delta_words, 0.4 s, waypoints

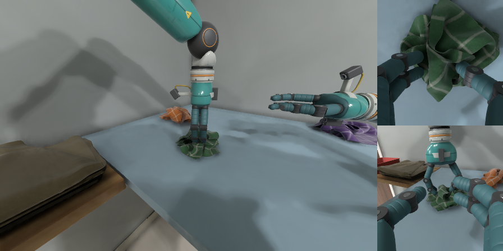R 225 68 301, -98 1 18, 18 1 98, 35, tips 0 -27 145, 12 25 147, -12 25 147. L 35 164 340, 1 100 0, 18 0 98, 41, tips 0 29 145, 12 -29 147, -12 -29 147. Base. Head 10 22. Camera 173, 0 38 93, 100 0 0

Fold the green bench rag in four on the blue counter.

R right 0 tipaway 0 open 1t500500500i500500500m500500500 L down 1 away 1 open 3t500501500i500501500m500501500
